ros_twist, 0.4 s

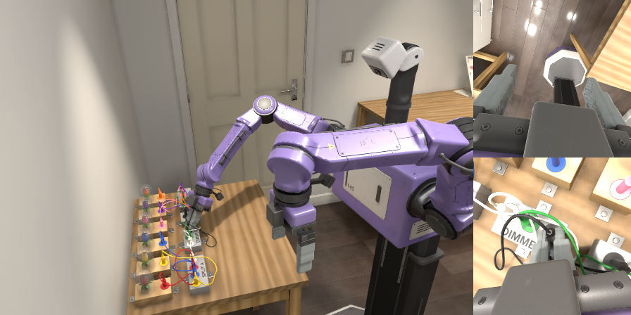R 625 -326 50, 52 25 -82, 44 -90 0, 10. L 528 250 382, 0 0 -100, 0 -100 0, 94. Base. Camera 798 719 882, -30 -83 -47, -93 36 -6

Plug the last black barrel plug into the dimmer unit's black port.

right_twist: {linear: {x: -0.002, y: 0.001, z: 0.030}, angular: {x: 0.02, y: -0.07, z: -0.01}}
right_gripper: {position: 0.025}
left_twist: {linear: {x: 0.000, y: 0.000, z: 0.000}, angular: {x: 0.00, y: 0.00, z: 0.00}}
left_gripper: {position: 0.094}
cmd_vel: {linear: {x: 0.000, y: 0.000}, angular: {z: 0.000}}
